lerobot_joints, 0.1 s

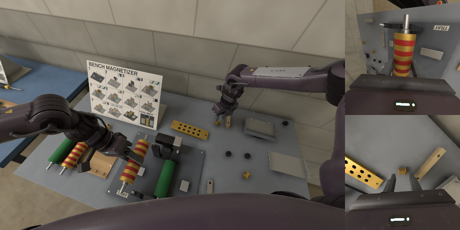R joints 95 43 -127 80 -57 9 113, 529 -313 884, 0 0 -100, 26 -97 0, 37. L joints 97 65 -111 130 -54 19 -47, 307 105 1010, -24 -52 -82, 33 75 -57, 48. Torso joints 808. Base. Camera 129 -9 1509, 58 -7 -81, -12 -99 0
{"right_j1.pos": 94.9, "right_j2.pos": 43.2, "right_j3.pos": -126.7, "right_j4.pos": 79.8, "right_j5.pos": -57.4, "right_j6.pos": 9.2, "right_j7.pos": 113.0, "right_grip.pos": 33, "left_j1.pos": 96.9, "left_j2.pos": 64.5, "left_j3.pos": -110.9, "left_j4.pos": 130.4, "left_j5.pos": -54.0, "left_j6.pos": 19.0, "left_j7.pos": -47.0, "left_grip.pos": 43, "t1.pos": 808.1, "forward.pos": 0.0, "left.pos": 0.0, "turn_left.pos": 0.0}

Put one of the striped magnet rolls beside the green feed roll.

{"right_j1.pos": 94.9, "right_j2.pos": 43.2, "right_j3.pos": -126.7, "right_j4.pos": 79.8, "right_j5.pos": -57.4, "right_j6.pos": 9.2, "right_j7.pos": 113.0, "right_grip.pos": 33, "left_j1.pos": 90.6, "left_j2.pos": 61.4, "left_j3.pos": -111.0, "left_j4.pos": 129.7, "left_j5.pos": -46.3, "left_j6.pos": 17.4, "left_j7.pos": -46.8, "left_grip.pos": 34, "t1.pos": 808.7, "forward.pos": -0.1, "left.pos": 0.2, "turn_left.pos": 0.0}
